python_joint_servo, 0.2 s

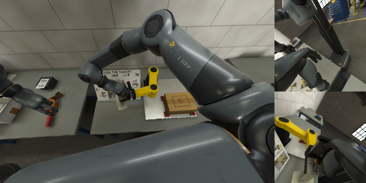R joints 104 10 -114 68 -62 100 1, 431 14 329, 1 -13 -99, -40 -91 11, 30, tips 17 24 124, 26 69 125, 6 70 125, -13 40 66. L joints 44 99 -59 100 134 -86 -114, 397 422 353, -2 -1 -100, 51 86 -2, 77, tips 17 0 124, 28 -93 125, 6 -93 125, -13 -41 66. Torso joints 826. Base. Head -13 58. Camera 118 -15 826, 52 -12 -85, -22 -98 0
right.servo_j([1.817, 0.173, -1.995, 1.195, -1.089, 1.739, 0.019])
right.gripper.move(0.030)
right.move_thumb(0.017, 0.024, 0.124)
right.move_index(0.026, 0.069, 0.125)
right.move_middle(0.006, 0.070, 0.125)
right.move_ring(-0.013, 0.040, 0.066)
left.servo_j([0.774, 1.720, -1.038, 1.750, 2.345, -1.506, -1.989])
left.gripper.move(0.077)
left.move_thumb(0.017, 0.000, 0.124)
left.move_index(0.028, -0.093, 0.125)
left.move_middle(0.006, -0.093, 0.125)
left.move_ring(-0.013, -0.041, 0.066)
torso.move(0.826)
base.move(0.000, 0.000, 0.000)
head.move(-0.221, 1.014)

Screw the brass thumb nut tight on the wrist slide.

right.servo_j([1.812, 0.179, -1.992, 1.195, -1.078, 1.733, 0.049])
right.gripper.move(0.018)
right.move_thumb(0.017, 0.030, 0.124)
right.move_index(0.025, 0.063, 0.125)
right.move_middle(0.006, 0.064, 0.125)
right.move_ring(-0.013, 0.040, 0.067)
left.servo_j([0.775, 1.719, -1.038, 1.749, 2.345, -1.506, -1.989])
left.move_index(0.028, -0.094, 0.125)
left.move_middle(0.006, -0.094, 0.125)
